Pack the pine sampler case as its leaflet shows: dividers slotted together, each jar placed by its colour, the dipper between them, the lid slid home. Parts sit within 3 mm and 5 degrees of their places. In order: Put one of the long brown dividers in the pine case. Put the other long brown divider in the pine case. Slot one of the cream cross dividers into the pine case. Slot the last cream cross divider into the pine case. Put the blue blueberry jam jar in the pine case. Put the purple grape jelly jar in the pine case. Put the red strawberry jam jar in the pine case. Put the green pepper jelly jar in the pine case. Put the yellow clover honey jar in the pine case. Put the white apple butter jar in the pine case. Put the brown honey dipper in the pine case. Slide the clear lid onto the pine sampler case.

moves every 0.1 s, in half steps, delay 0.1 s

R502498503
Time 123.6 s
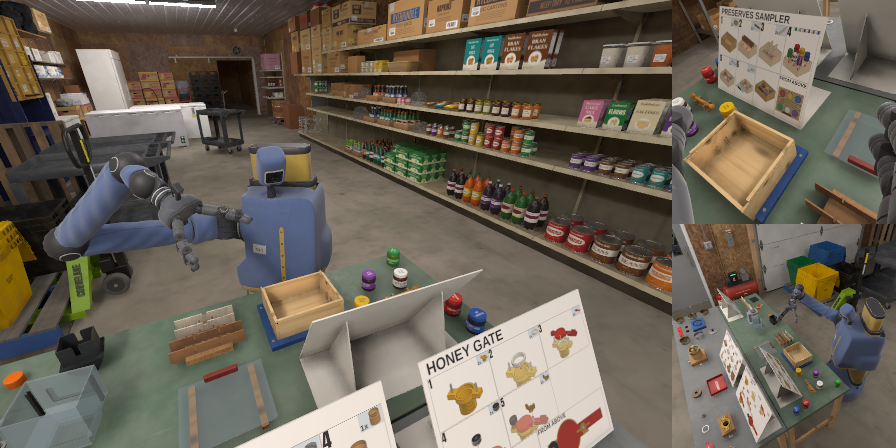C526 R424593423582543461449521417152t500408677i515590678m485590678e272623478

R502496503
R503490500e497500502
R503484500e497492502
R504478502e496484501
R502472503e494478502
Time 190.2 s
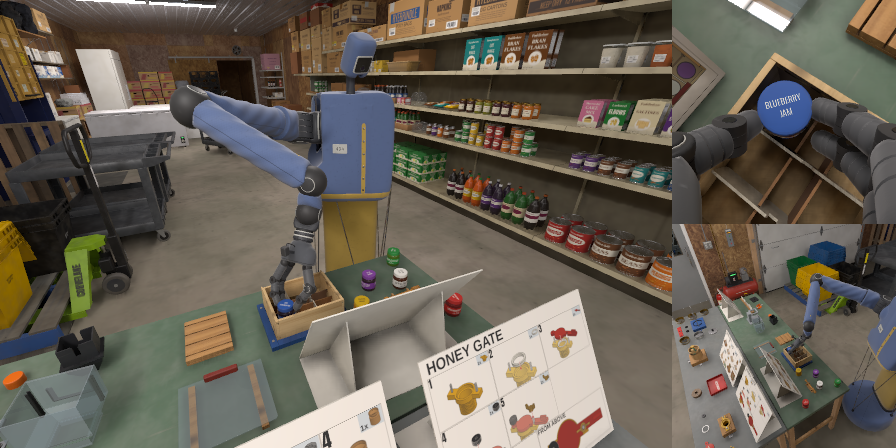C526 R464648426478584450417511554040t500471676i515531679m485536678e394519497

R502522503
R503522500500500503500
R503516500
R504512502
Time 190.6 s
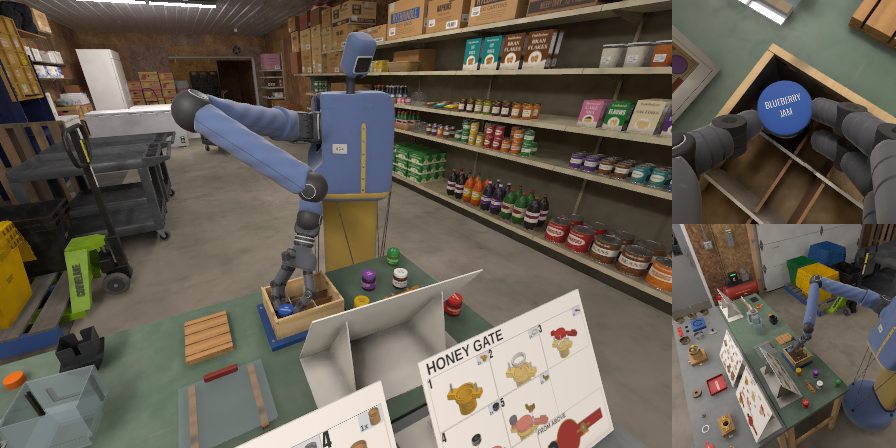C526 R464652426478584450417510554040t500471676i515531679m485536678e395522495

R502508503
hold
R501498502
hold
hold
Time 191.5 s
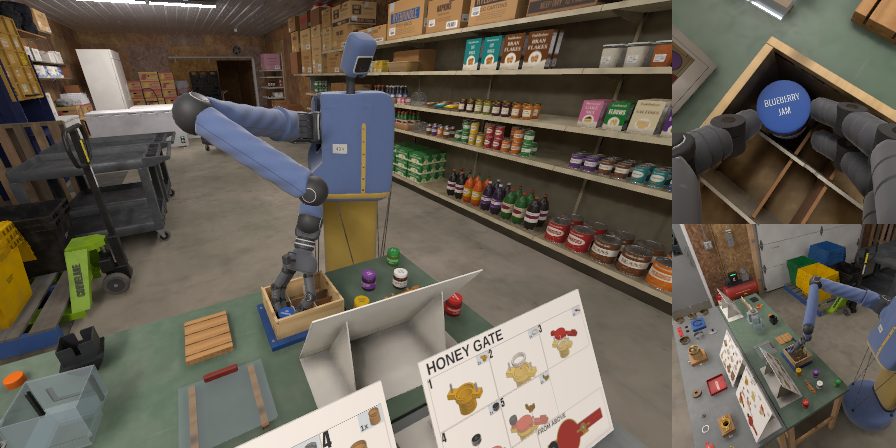C526 R464654426477584450417510554043t500469677i515531680m485536678e395524495

Ri500503500m500502500
Rt500499500i500502500m500499500
Rm500497500
hold
R502496503t500498500i500502499m500497500
R504486505
R505476509i500501499
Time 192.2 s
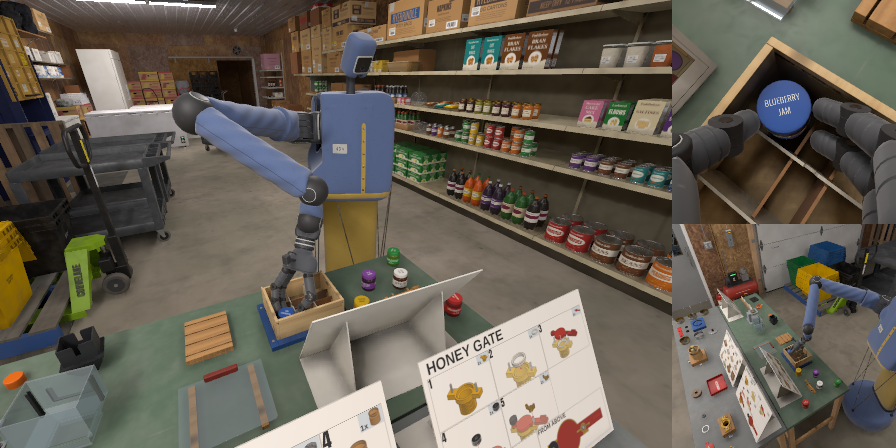C526 R464654426477583450417510554045t500467676i515534680m485535678e396524495

R505468509t500499500i500499499
R503468508
R502478503
hold
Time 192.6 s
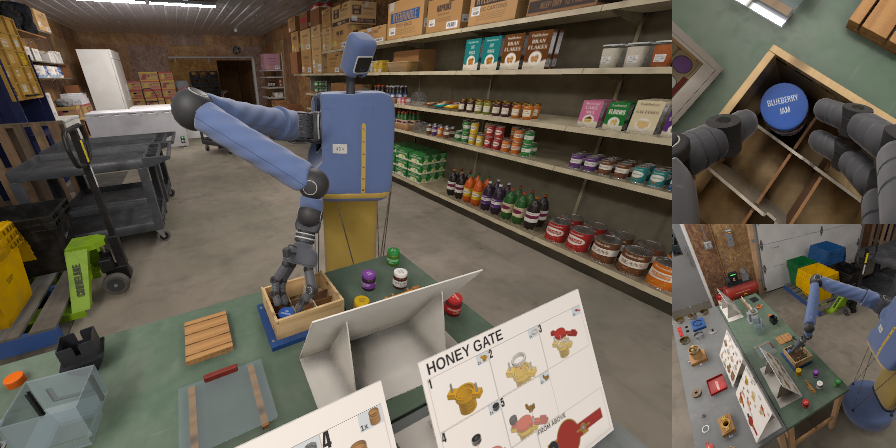C526 R464649428478583450416510554046t500466676i515534678m485534678e395520496

hold
hold
R502482503500502500500t500497501i500502500m500502500
R505462503500504500500e504476505
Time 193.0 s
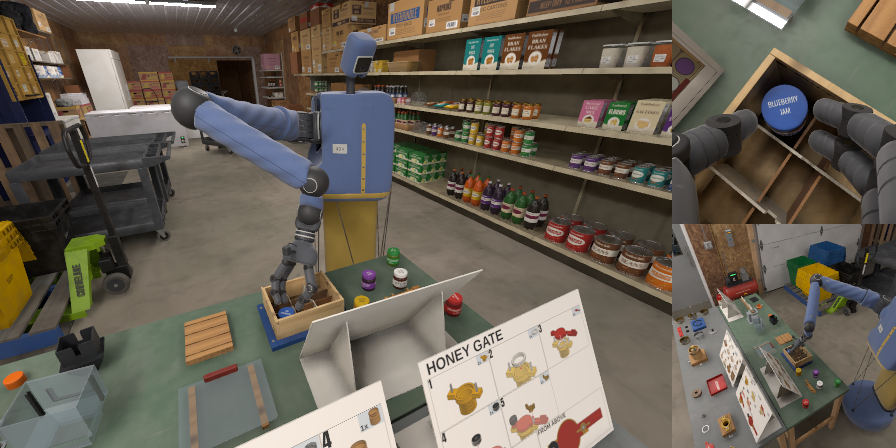C526 R464648427477584450416510554046t500466676i515534678m485534678e395520496

R515444509502508499500t500497500
R529438520502512499500e527458499
R554458536502512499500e568442486
R577482549502514499500e594450474
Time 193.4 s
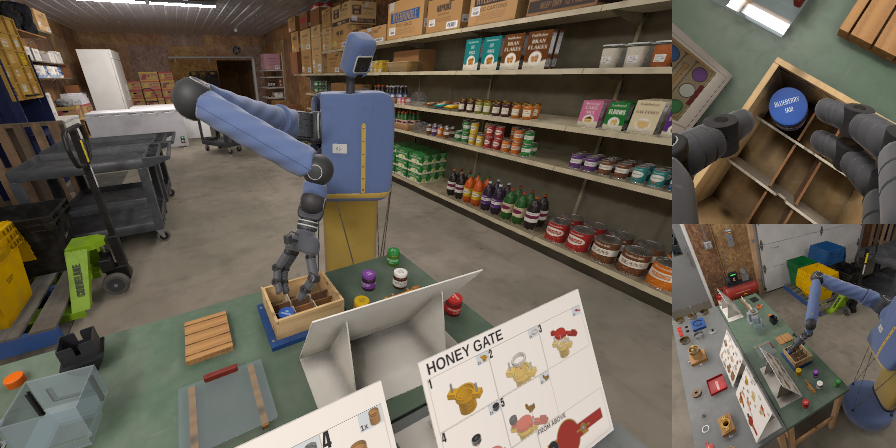C526 R467638430476584452420511559051t500463677i515536678m485536678e398512497

R590496556504514499500e614454470
R590502559504514499500e618458475
R586500557502512499500e605474478
R587500558503512498500e598488478
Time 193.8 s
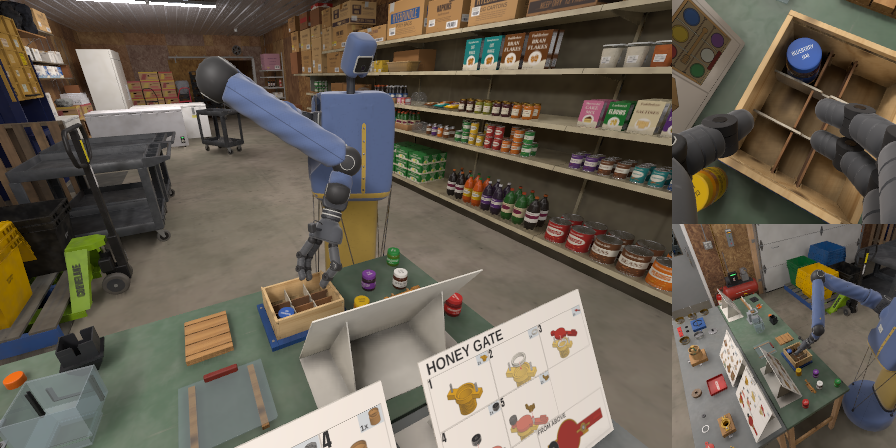C526 R484637441473585456426511566051t500462676i515536678m485536678e422500492

R586500557504514499500e614470489
R587500558504514499500e622466495
R590500559502512499500e627460506
R589500557503512498500e612474505
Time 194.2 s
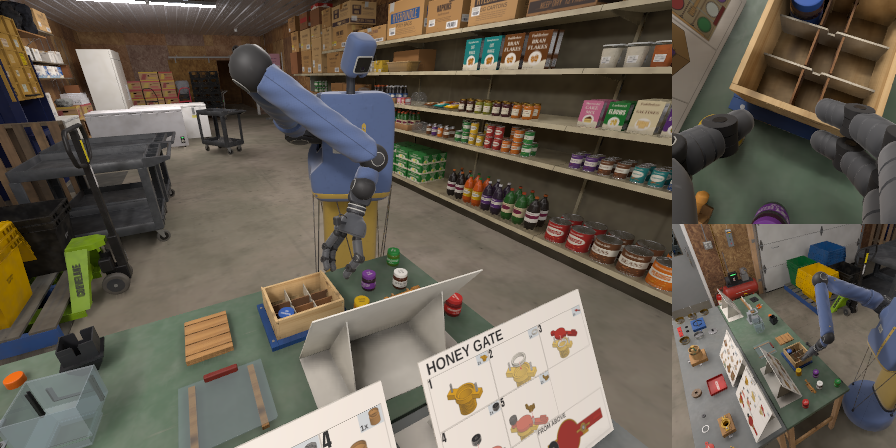C526 R503638454469586460433510574051t500462676i515536678m485536678e447494490

R588500555503512498500e608478511
R585502555503514498500e611478517
R574514548503512498500e590500507
R558528538503512498500e561528493
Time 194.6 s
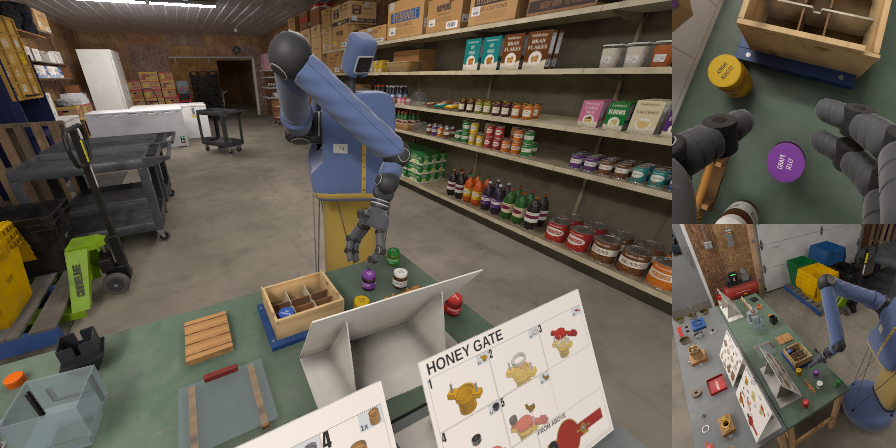C526 R521638466467587464440511580051t500462676i515536678m485536678e473487494

R533532522503510498500
R515530509
R504516505
R501504504500500500500
